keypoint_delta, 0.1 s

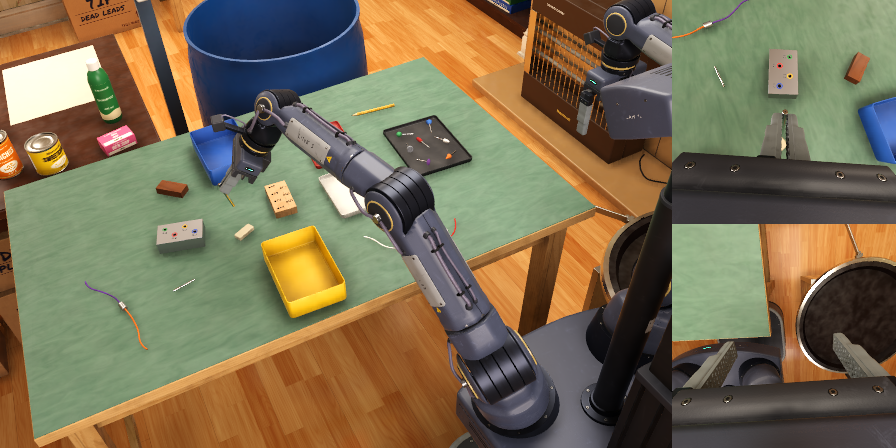R 486 838 1136, 0 100 0, 90 0 44, 110. L -301 871 1042, -60 80 0, -7 -5 100, 5. Base. Camera 1017, -6 69 72, 100 9 0

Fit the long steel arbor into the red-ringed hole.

R500500500 L454520495480482496478481504 B500500500
